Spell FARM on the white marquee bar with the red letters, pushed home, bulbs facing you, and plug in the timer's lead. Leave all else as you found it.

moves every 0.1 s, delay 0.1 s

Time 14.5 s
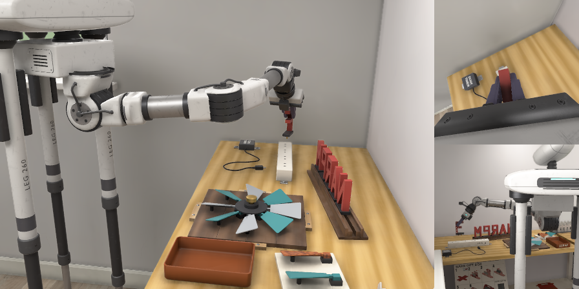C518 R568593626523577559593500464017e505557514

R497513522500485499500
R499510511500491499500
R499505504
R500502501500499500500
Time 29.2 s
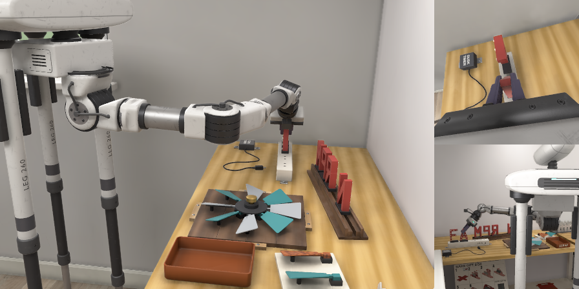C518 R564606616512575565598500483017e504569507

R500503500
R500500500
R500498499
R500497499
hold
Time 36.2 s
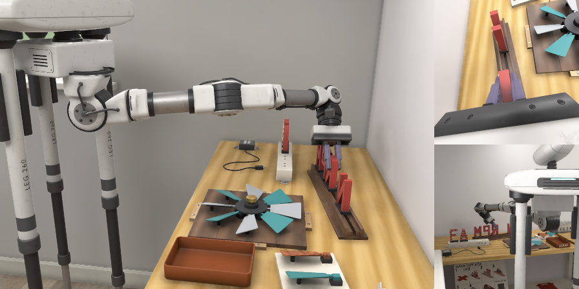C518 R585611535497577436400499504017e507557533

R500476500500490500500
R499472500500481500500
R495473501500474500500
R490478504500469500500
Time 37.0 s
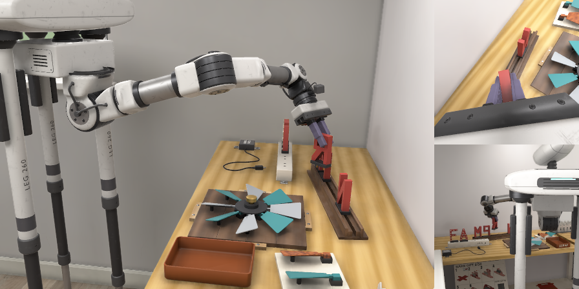C518 R580594541539576449421499438017e499537505

R492498531500466500500e493506475
R493499532500467501500e495513476
R494500532501467501500
R494499532501466500500
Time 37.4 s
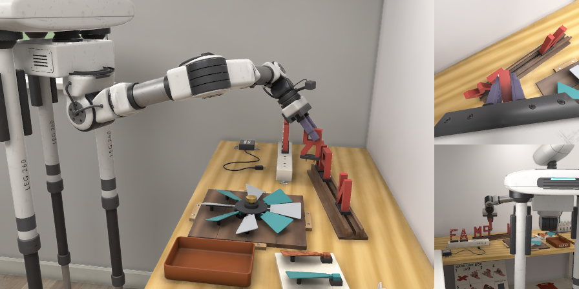C518 R577593555559577475462499408017e496537495

R492500532500466500500
R492501533500466500500
R491501533501466500500
R490500533501467500500
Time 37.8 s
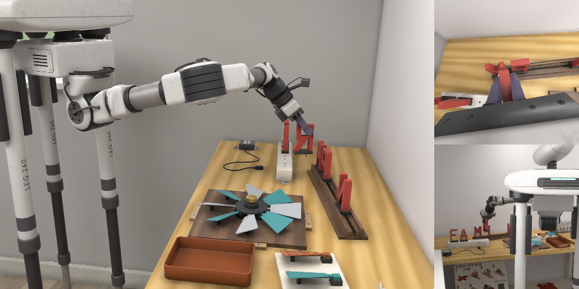C518 R574593569563577507512500401017e493539487

R490500532500467500500
R490500532500466500500
R489501532500466500500
R488502531500466500500
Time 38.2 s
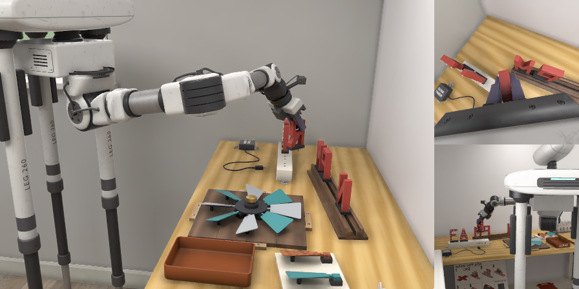C518 R569593583552577538559500419017e493545484

R487504531500466500500
R487507528500466500500
R489511523500468500500
R491514517500472499500
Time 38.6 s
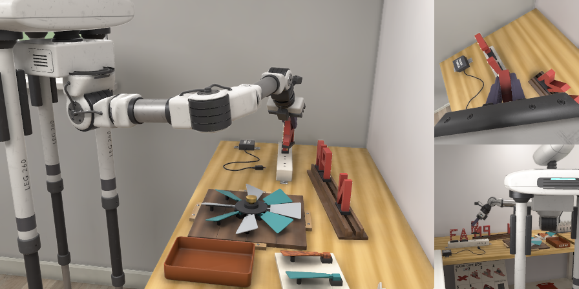C518 R564595596526577558591501458017e497555488

R494512510500480499500
R496507505500488500500
R498503502500495500500
hold
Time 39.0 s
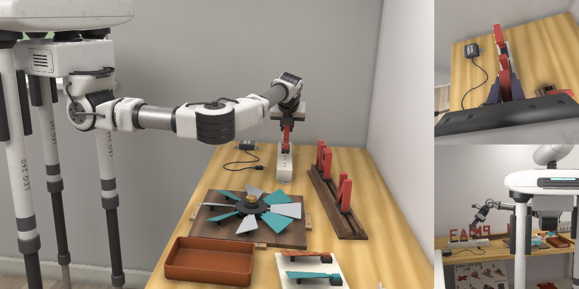C518 R562599600510577563599501483017e500564493

hold
hold
hold
R500506499
R500511499
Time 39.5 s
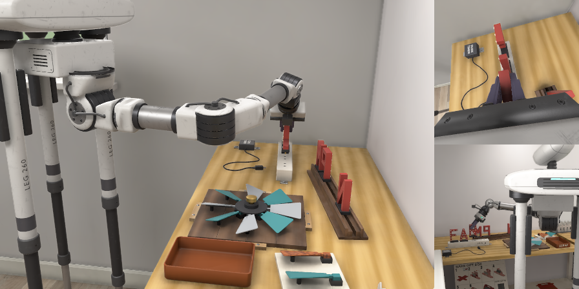C518 R562600600511577563599500483017e500565494

R501512500
R500510500
R500508500
R500508500
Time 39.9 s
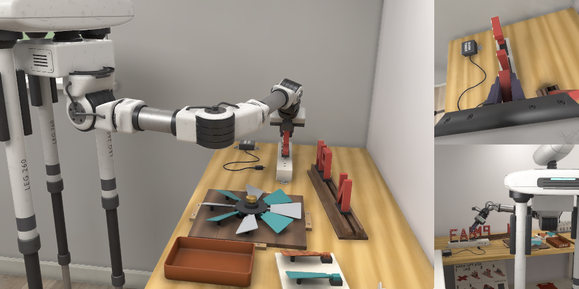C518 R561604600511577563599500483017e499567493

R501509500
R500510500
R500516500
R500524500
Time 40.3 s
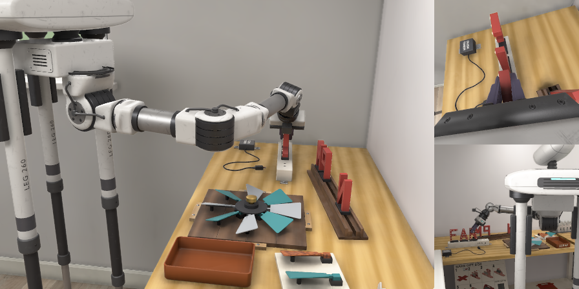C518 R561606600511576564599500483017e499568493

R501525500
hold
R502503500500500501500
hold
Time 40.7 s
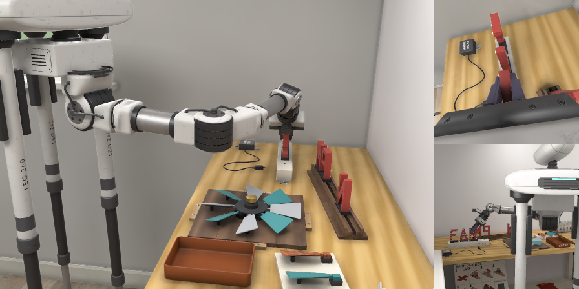C518 R561607600512575565599499483017e499569493

hold
hold
hold
R502501500
R502500500
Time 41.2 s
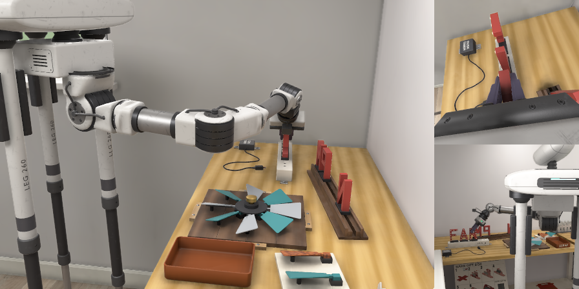C518 R562607600511576564599500483017e499569493

hold
hold
R502500500500500500526
hold
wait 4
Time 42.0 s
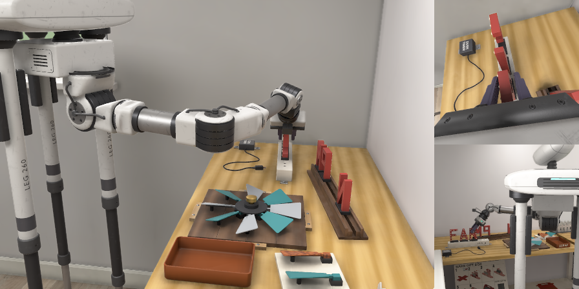C518 R562607600511576564599500483039e499569493

hold
hold
R500494500
R501486499499500500500
R502474497497499500500
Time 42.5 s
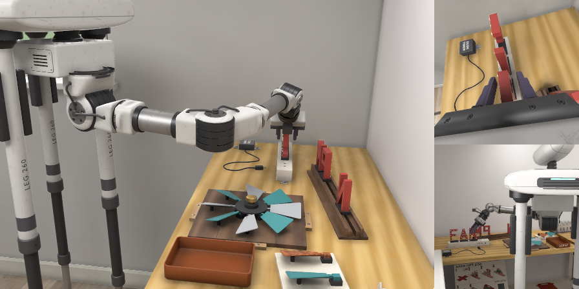C518 R562606600511576564599500483043e499568493

R505468492495497501500
R516479478492496501500
R528496465489495501500
R538507464489494502500
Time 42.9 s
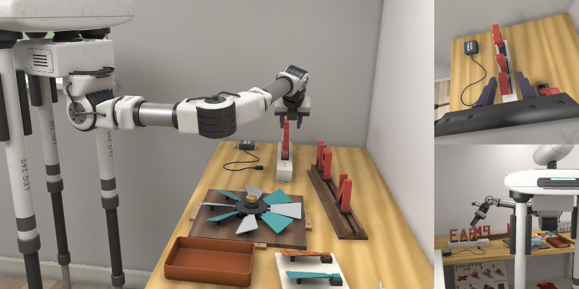C518 R565595595508581559599499487043e500560496

R542511471489494501500
R537509480491495500500
R530505487493497500500
R520503492495499500500
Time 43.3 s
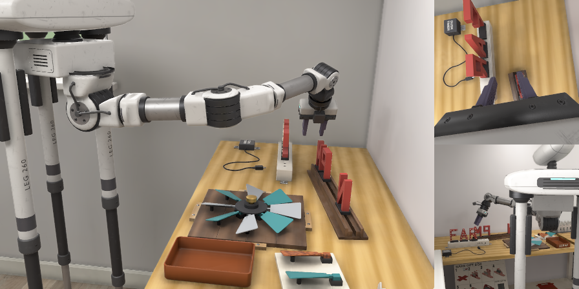C518 R582598582502589546600500496043e504557509

R511502496
R505501498499499499500
hold
hold
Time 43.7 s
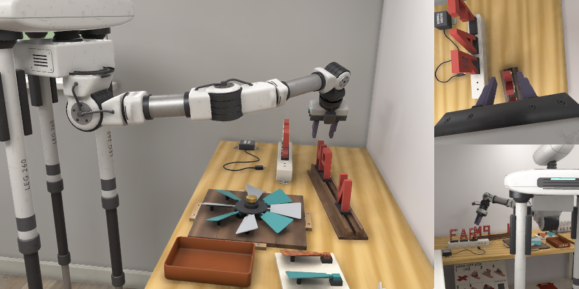C518 R587599580501591542600500497043e506556517

hold
hold
R500506500
R500513500
R500523500500501500500
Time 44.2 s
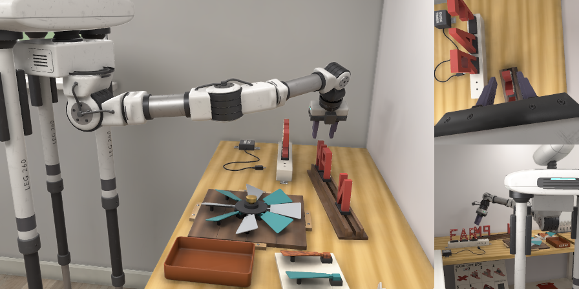C518 R587600580501591542600500498043e506557517

R500530500
R500531499
R499527500
R499518500
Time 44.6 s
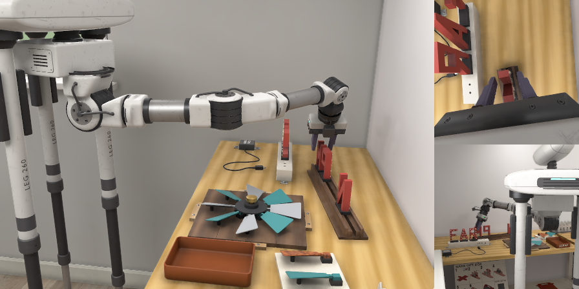C518 R587612580501591542600500497043e506563515

R500510500
hold
R500501500
R500500500499500500460
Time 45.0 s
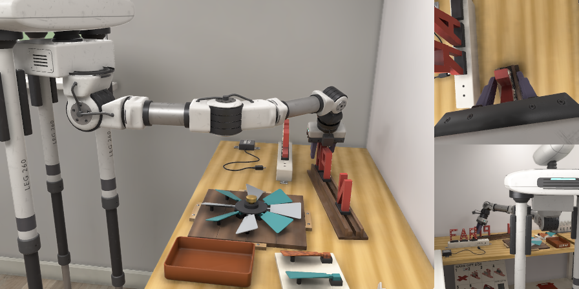C518 R587617580502591542600500497043e506565515

R500500500499500501460
R500500500500500500460
R500500500500500500460
hold
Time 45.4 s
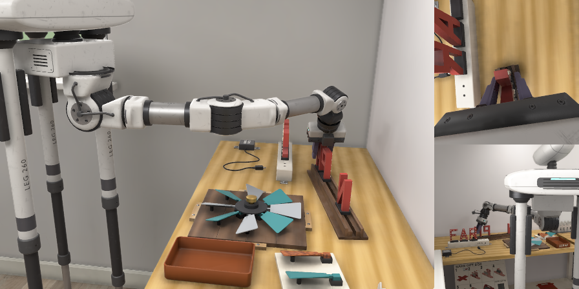C518 R587617580501591542600500497026e506565515

hold
hold
hold
R500492500
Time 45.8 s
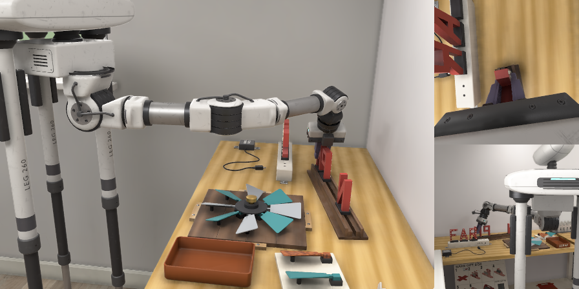C518 R587617580501591542600500497018e506565515

R500484500500502500500
R500481500500513500500
R499482499500524500500
R498484498500531500500
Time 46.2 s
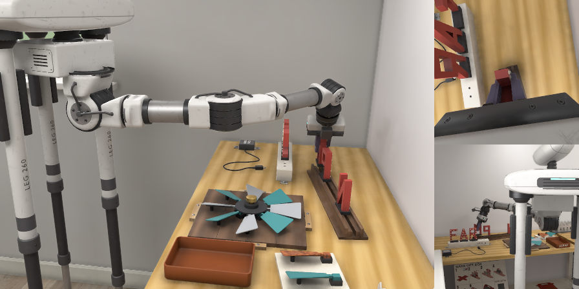C518 R587611580507591541599500484018e506562513

R496487499500534500500
R494490499500535500500
R492492498500536500500
R490494497501536500500
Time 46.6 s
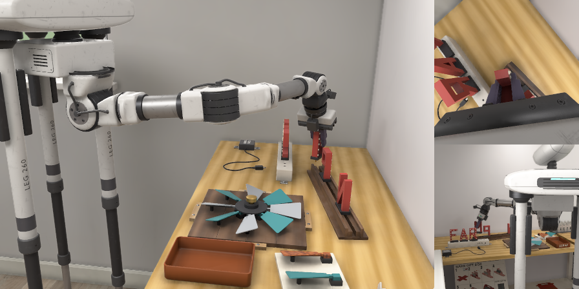C518 R585605579526591532578500438018e502554502

R489494497501536500500
R489494497500536501500
R489495497500536501500
R488495497500537500500
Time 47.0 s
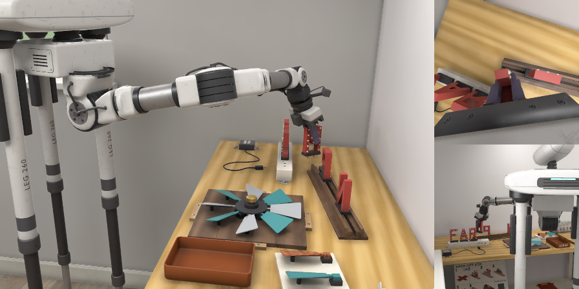C518 R581603578539591514535500406018e500544501

R488495497500537500500
R487496497500536500500
R486496497500536500500
R486496496500536501500
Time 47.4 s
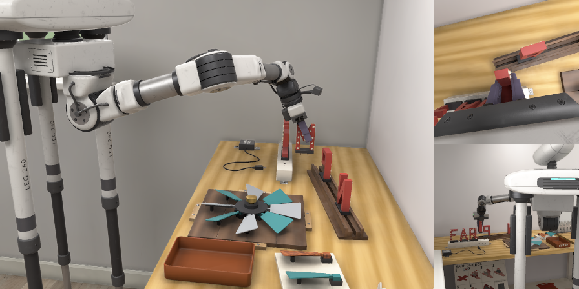C518 R575601576541591492481499402018e500536508

R486497496500536501500
R486498496500536500500
R486499497500536500500
R486503498500536500500
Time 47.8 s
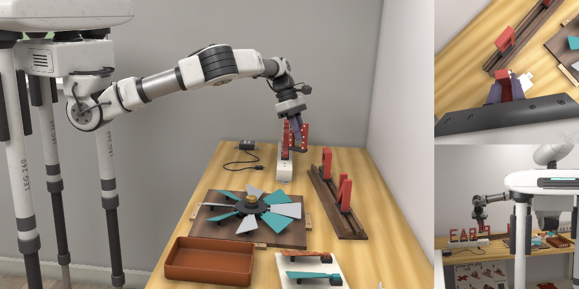C518 R569600575530591472433499426018e501533517

R486506499500536500500
R486508500500536500500
R486508500500536500500
R486509501500535500500
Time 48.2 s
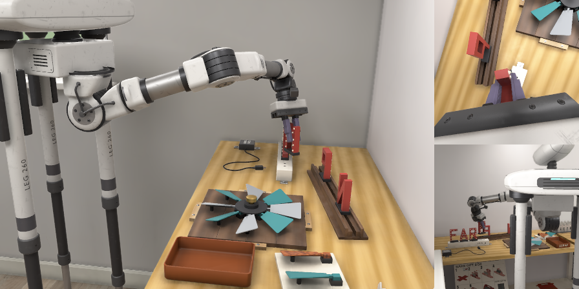C518 R563602575511591460404500472018e502536526

R487508501500533500500
R490506501500524500500
R494504501500514500500
R497501501500507500500
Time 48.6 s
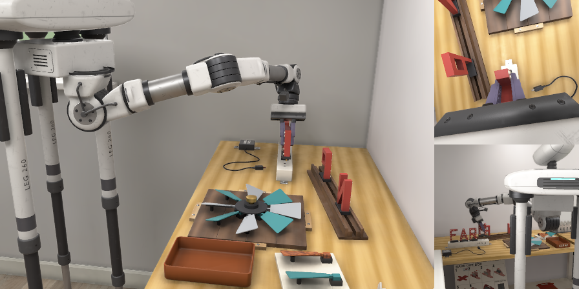C518 R558605575494591458401500513018e504540531

hold
hold
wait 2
R500505499
R500511499
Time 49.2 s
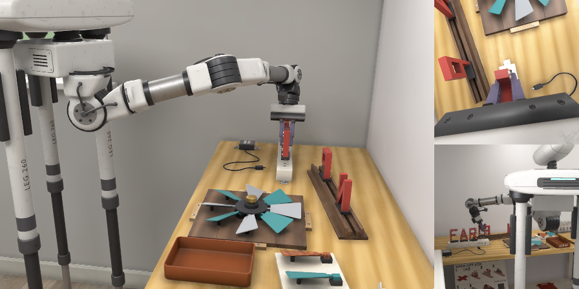C518 R557606575492591459402500517018e504541532

R500512499
R500509500
R500508500
R500509500
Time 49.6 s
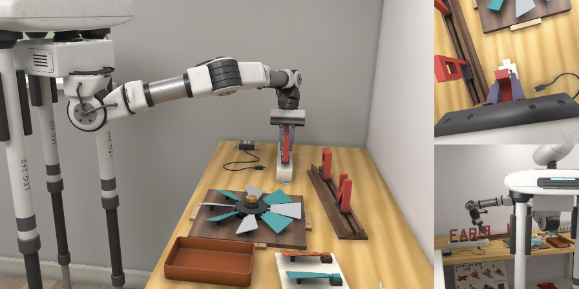C518 R557610575492591459401499517018e504543531

R501510500
R501509500
R501515500
R501522500
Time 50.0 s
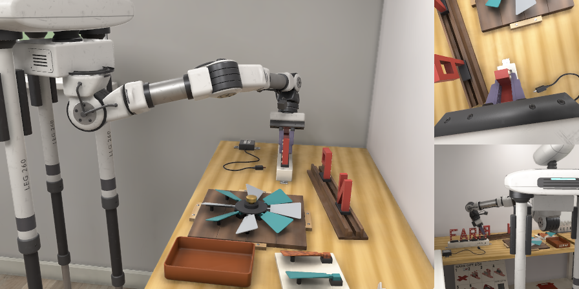C518 R557612575492591459401499517018e505544531

R501523500
hold
hold
hold
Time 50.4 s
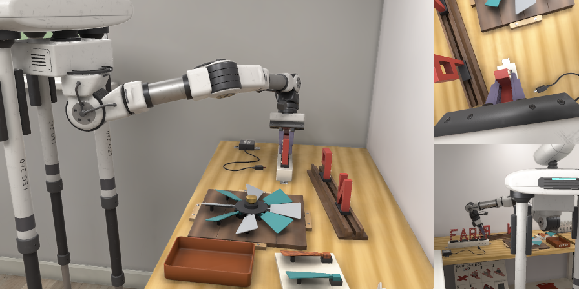C518 R557613575492591458402500518018e505545532

R501518499
R501514499
R501508499
R501503500
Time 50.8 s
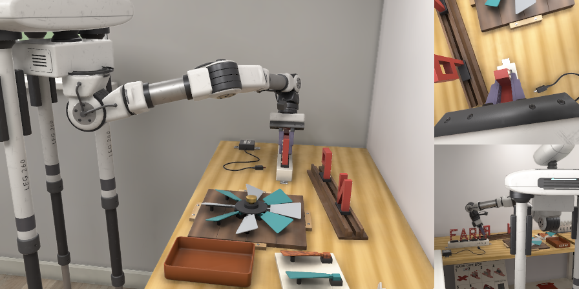C518 R557613575492591458402500518018e505545532

R501500500
R501498500
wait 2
R501498500501499500526
hold
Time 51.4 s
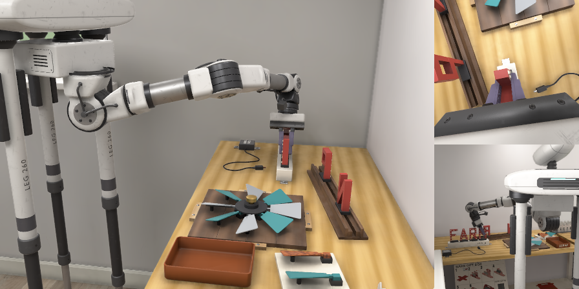C518 R557613575492591459402500518018e505544531

hold
hold
hold
R500499500
hold
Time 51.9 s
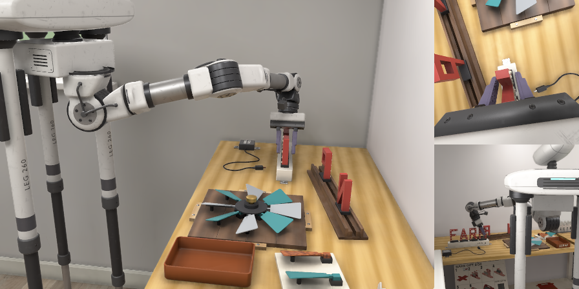C518 R557612575492591459401500517043e505544531

hold
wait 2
R500493500
R500484500
R501472499499497500500
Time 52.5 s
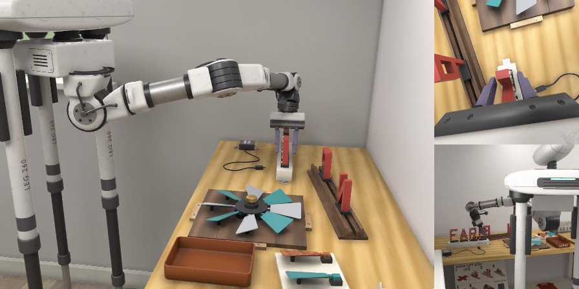C518 R557611575493591459401499517044e505543531

R500463499497491500500
R498460501494481500500
R494466504491473500496
R486480509490469499500
